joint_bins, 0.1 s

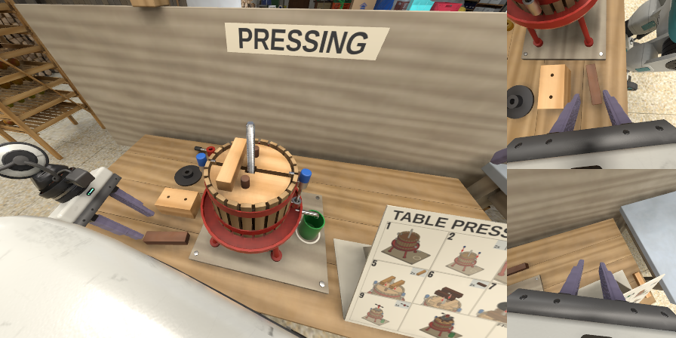R joints 122 59 -99 110 -96 90 66, 521 -320 321, 48 -15 -87, -31 -95 0, 36. L joints 80 125 -98 132 -74 64 -70, 215 391 89, 14 -38 -92, -94 -35 0, 54. Torso joints 261. Base. Camera 144 31 530, 63 27 -73, 39 -92 0

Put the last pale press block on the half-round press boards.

128 127 128 128 128 128 128 72 130 133 126 128 128 129 126 107 128 128 128 126
